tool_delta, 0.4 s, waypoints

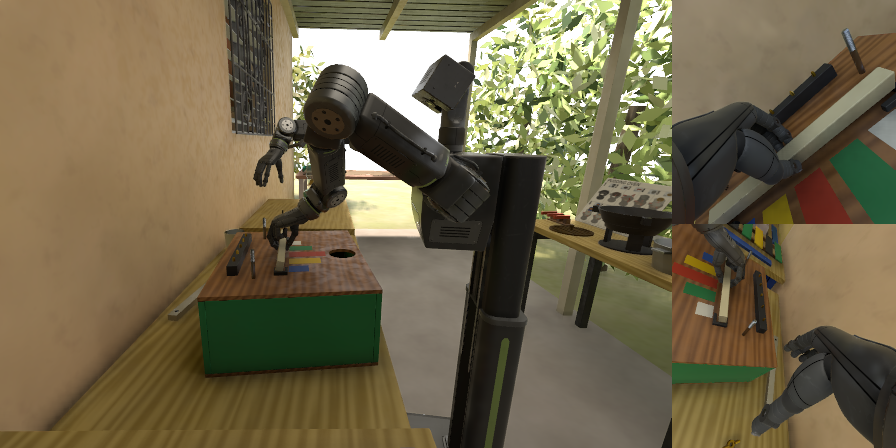R -215 145 1116, 0 100 1, -47 1 -88, 81, tips 13 -10 103, 18 89 104, 3 90 105, -11 90 102, -24 88 86. L -143 277 826, -20 98 3, 98 19 7, 12, tips 13 -24 105, 20 -49 105, 5 -48 104, -8 -36 47, -18 -35 43. Base. Camera 1318, 0 25 97, 100 -2 0

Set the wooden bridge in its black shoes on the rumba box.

R500500500499500500500 L498502502500497501488t503476491i498511496m500511495r500500500l501501501 B500500500
